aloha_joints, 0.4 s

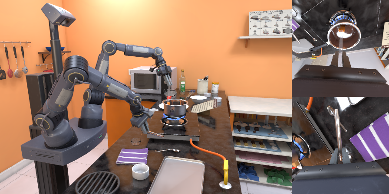R joints -3 42 28 101 -36 35 73, 476 34 974, 16 39 -91, -35 -84 -42, 12. L joints -28 20 -59 77 22 65 124, 536 369 1175, 44 -16 -89, 36 93 1, 11. Torso joints 546. Base. Camera 814 -1003 1430, -30 92 -24, 95 30 -1
[-0.482, 0.352, -1.022, 1.344, 0.381, 1.130, 2.169, 0.10, -0.054, 0.739, 0.497, 1.763, -0.624, 0.613, 1.274, 0.11, 0.546, 0.000, 0.000, 0.000]

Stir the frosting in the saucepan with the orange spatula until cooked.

[-0.388, 0.543, -0.940, 1.128, 0.481, 1.189, 2.245, 0.00, -0.055, 0.739, 0.497, 1.764, -0.625, 0.612, 1.275, 0.00, 0.546, 0.000, 0.000, 0.000]
